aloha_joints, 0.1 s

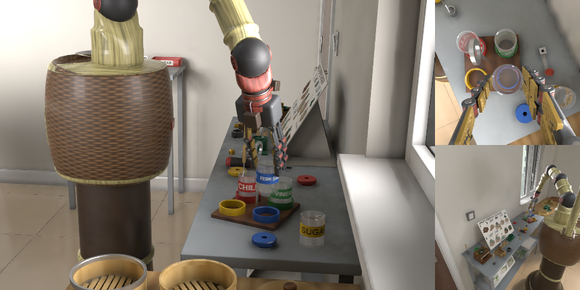R joints 53 54 6 79 23 53 46, 494 -477 157, 15 32 -94, 91 -42 0, 52. Torso joints 424. Camera 472 -1832 603, -7 96 -29, 100 7 1
[0.929, 0.936, 0.110, 1.376, 0.400, 0.930, 0.801, 0.40, 0.424]

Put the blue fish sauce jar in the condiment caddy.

[0.928, 0.971, 0.130, 1.363, 0.416, 0.880, 0.781, 0.32, 0.424]
